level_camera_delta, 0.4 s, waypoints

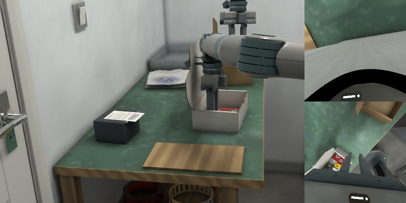R 305 361 1545, -4 99 -13, 98 7 21, 30. L 169 520 1276, -3 100 -9, 36 10 93, 31. Base. Camera 543, -2 32 95, 100 7 0

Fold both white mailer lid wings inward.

R500500500 L522390488515481500500 B500500500
